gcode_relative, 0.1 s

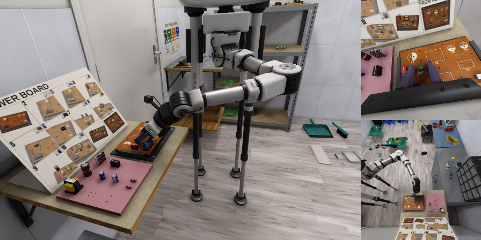R 648 -315 31, -12 -74 -66, -99 17 0, 34. Base. Camera 1258 -48 437, -87 -16 -47, -15 99 -6

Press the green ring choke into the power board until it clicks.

G91 G1 X0.0 Y0.0 Z0.0 A0.0 B0.0 C0.0 S38.7
